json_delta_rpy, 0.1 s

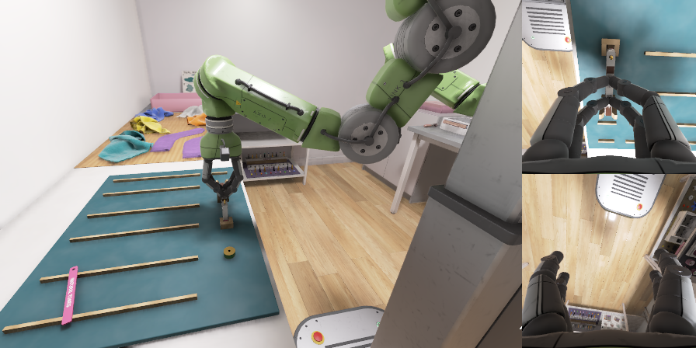R 332 -71 136, 0 0 -100, -28 96 0, 126, tips 18 -74 147, 18 74 147, -18 74 147, -18 -74 147. L 202 438 78, 1 0 -100, -4 100 0, 0, tips 18 6 146, 18 -7 146, -18 -7 146, -18 8 147. Base. Camera -317 451 370, 88 -18 -44, -19 -98 2

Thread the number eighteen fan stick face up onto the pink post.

{"left": {"position": {"x": 0.0, "y": -0.1, "z": 2.9}, "grip": 0.07, "index": {"index_x": 0.0, "index_y": -1.0, "index_z": 0.7}, "middle": {"middle_x": 0.0, "middle_y": -1.1, "middle_z": 0.7}, "ring": {"ring_x": 0.0, "ring_y": 1.1, "ring_z": 0.0}}}
